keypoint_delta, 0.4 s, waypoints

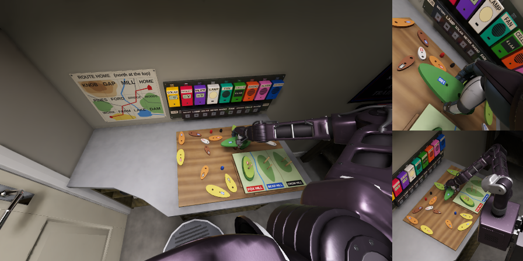R 205 548 392, 0 100 0, -21 0 98, 51, tips 13 6 104, 18 70 105, 4 71 105, -10 70 102, -23 66 92. Base. Head -17 50. Camera 680, 0 77 64, 100 0 0

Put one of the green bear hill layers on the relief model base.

R546500485521501524480501473t501520498i500489499m500495500r499497501l500500500 B500500500
